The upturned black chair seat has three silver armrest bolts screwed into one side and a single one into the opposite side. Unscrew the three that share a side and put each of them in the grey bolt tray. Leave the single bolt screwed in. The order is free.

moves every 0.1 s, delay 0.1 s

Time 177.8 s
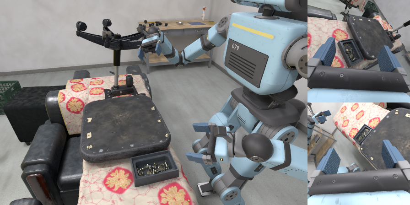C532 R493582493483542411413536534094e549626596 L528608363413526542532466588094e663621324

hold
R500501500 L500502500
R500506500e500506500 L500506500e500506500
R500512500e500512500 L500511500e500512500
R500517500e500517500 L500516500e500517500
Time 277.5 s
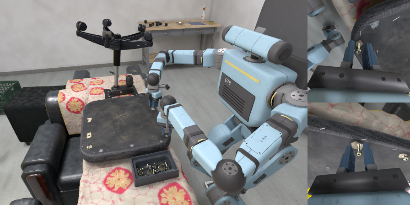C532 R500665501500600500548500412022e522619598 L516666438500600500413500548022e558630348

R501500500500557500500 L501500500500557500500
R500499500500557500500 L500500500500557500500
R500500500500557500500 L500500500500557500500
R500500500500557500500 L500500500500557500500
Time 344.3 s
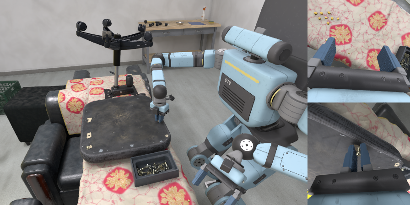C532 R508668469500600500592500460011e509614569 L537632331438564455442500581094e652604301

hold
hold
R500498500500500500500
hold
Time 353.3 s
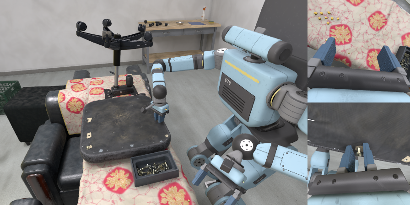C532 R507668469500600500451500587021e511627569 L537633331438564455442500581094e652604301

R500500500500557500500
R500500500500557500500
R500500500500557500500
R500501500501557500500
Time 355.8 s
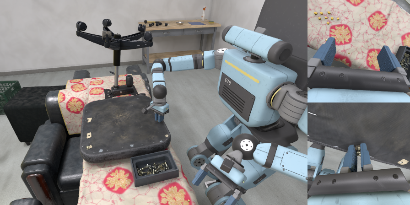C532 R508668469500600500413500549012e510625569 L537633331438564455442500581094e652604301

R500500500500442500500
R500500500500442500500
R500500500500442500500
R500500500499443500500e499491502
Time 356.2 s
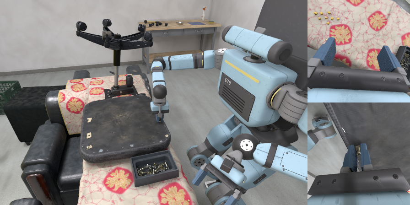C532 R508668469500600500408500462012e510622569 L537633331438564455442500581094e652604301

R500500500499443500500
R500500500500442500500
R500500500500442500500
R500500500500442500500
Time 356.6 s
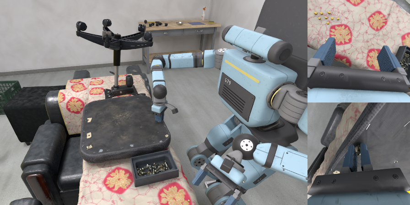C532 R508667469500600500472500404012e509618569 L537633331438564455442500581094e652604301

R500499500500442500500
R500499500500443500500
R500499500500442500500
R500499500500442500500
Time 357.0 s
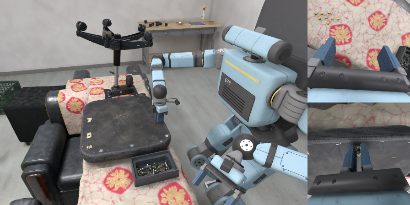C532 R508667469500600500558500418012e509616569 L537633331438564455442500581094e652604301

R500498500499442500500
R500498500499447500500
R500498500500467500500e499492498
hold
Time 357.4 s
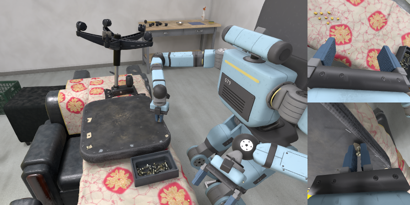C532 R508667469500600500597500478012e509614569 L537633331438564455442500581094e652604301

hold
R500498500
R500498500500501500510
R500499500500504500500
R500500500500510500500
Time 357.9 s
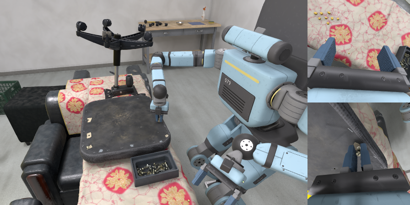C532 R508667469500600500597500477012e509613569 L537633331438564455442500581094e652604301

R500500500500529500500
R500501500500548500500
R500501500500556500500
R500501500500557500500
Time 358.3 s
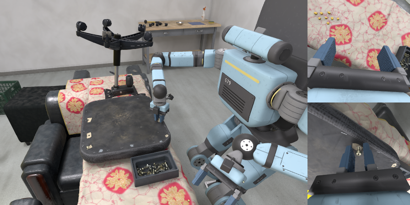C532 R508667469500600500572500430022e509615569 L537633331438564455442500581094e652604301

R500500500500557500500
R500500500500557500500
R500500500500557500500
R500500500500557500500
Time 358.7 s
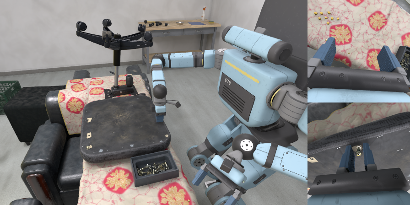C532 R508667469500600500492500400022e509618569 L537633331438564455442500581094e652604301

R500500500500557500500
R500500500500557500500e500502500
R500501500500557500500
R500500500500557500500
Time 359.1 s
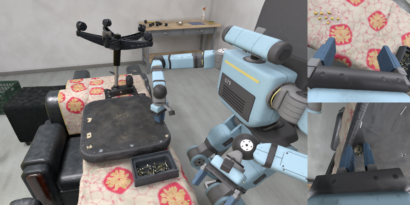C532 R507667469500600500417500444022e510620569 L537633331438564455442500581094e652605301

R500500500500557500500
R500500500500557500500
R500500500500557500500
R500500500500557500500
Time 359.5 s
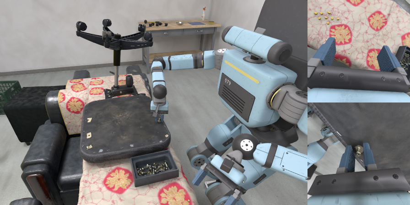C532 R507667469500600500404500528022e510624569 L537632331438564455442500581094e652605301

R500500500500557500500
R500500500500557500500
R500500500500557500500
R500500500500557500500
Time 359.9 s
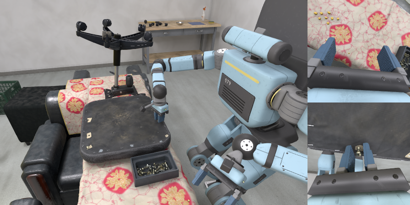C532 R507667469500600500461500592022e511628569 L537633331438564455442500581094e652605301

R500501500500557500500
R500500500501557500500
R500500500501557500500
R500500500500557500500
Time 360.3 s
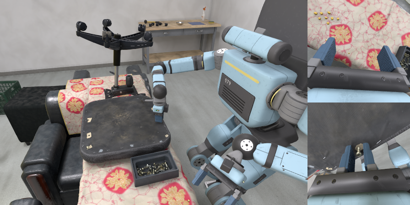C532 R507667469500600500547500588022e512632568 L537633331438564455442500581094e652605301

R500500500500557500500e502507499
R500500500500552500478
R501501500500532500500
R501500500500511500500
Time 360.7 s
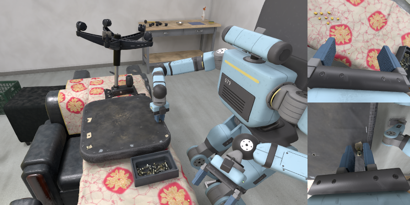C532 R508668469500600500596500527013e513635568 L537633331438564455442500581094e652605301

hold
R500500500500495500500
R500500500500475500500
R500500500500453500500
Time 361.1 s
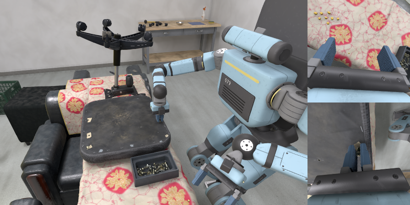C532 R508668469500600500595500532011e513635568 L537633331438564455442500581094e652605301

R500500500500444500500
R500500500500443500500
R500500500500443500500
R500500500500442500500
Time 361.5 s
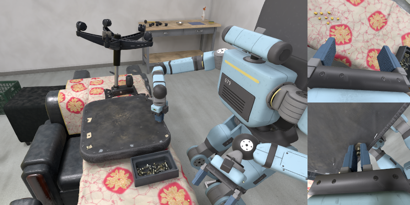C532 R508667469500600500538500592011e512630568 L537633331438564455442500581094e652605301

R500500500500442500500
R500500500500442500500
R500500500500443500500
R500500500499443500500
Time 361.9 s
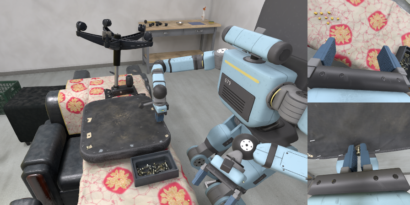C532 R508667469500600500452500588011e511627569 L537633331438564455442500581094e652605301

R500500500499442500500e498488500
R500500500500442500500
R500500500500442500500
R500500500500442500500
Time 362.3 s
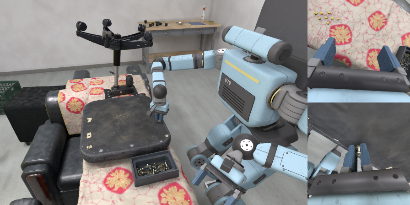C532 R508667469500600500401500517011e510622569 L537633331438564455442500581094e652605301

R500500500500443500500
R500500500500443500500
R500500500500442500500
R500500500500442500500
